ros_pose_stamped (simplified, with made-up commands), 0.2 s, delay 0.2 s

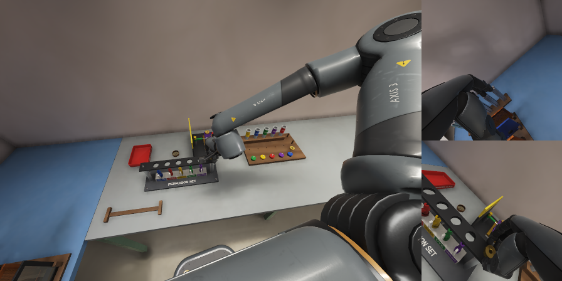R 475 -138 144, 3 -1 -100, 100 4 3, 24, tips 17 27 123, 26 70 125, 6 67 124, -13 40 66. L 349 603 287, 0 0 -100, -23 -97 0, 96, tips 17 13 122, 29 -106 123, 6 -107 125, -18 -107 121. Base. Head -17 48. Camera 126 -23 652, 64 -20 -74, -30 -95 0
right_pose: {position: {x: 0.4751, y: -0.1382, z: 0.1439}, orientation: {x: 0.691, y: 0.723, z: 0.006, w: 0.013}}
right_gripper: {position: 0.0245}
right_thumb: {thumb_x: 0.0170, thumb_y: 0.0275, thumb_z: 0.1230}
right_index: {index_x: 0.0256, index_y: 0.0695, index_z: 0.1249}
right_middle: {middle_x: 0.0056, middle_y: 0.0674, middle_z: 0.1241}
right_ring: {ring_x: -0.0131, ring_y: 0.0401, ring_z: 0.0661}
left_pose: {position: {x: 0.3490, y: 0.6029, z: 0.2868}, orientation: {x: -0.993, y: 0.117, z: 0.001, w: 0.002}}
left_gripper: {position: 0.0960}
left_thumb: {thumb_x: 0.0169, thumb_y: 0.0127, thumb_z: 0.1220}
left_index: {index_x: 0.0291, index_y: -0.1060, index_z: 0.1235}
left_middle: {middle_x: 0.0056, middle_y: -0.1069, middle_z: 0.1246}
left_ring: {ring_x: -0.0180, ring_y: -0.1070, ring_z: 0.1210}
base: {forward: 0.0000, left: 0.0000, turn_left: 0.000}
head: {pan: -0.302, tilt: 0.834}

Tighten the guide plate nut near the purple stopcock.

right_pose: {position: {x: 0.4743, y: -0.1382, z: 0.1424}, orientation: {x: 0.746, y: 0.666, z: 0.006, w: 0.013}}
right_gripper: {position: 0.0054}
right_thumb: {thumb_x: 0.0179, thumb_y: 0.0335, thumb_z: 0.1218}
right_index: {index_x: 0.0254, index_y: 0.0647, index_z: 0.1243}
right_middle: {middle_x: 0.0056, middle_y: 0.0643, middle_z: 0.1235}
right_ring: {ring_x: -0.0132, ring_y: 0.0406, ring_z: 0.0634}
left_pose: {position: {x: 0.3488, y: 0.6028, z: 0.2869}, orientation: {x: -0.993, y: 0.117, z: 0.001, w: 0.002}}
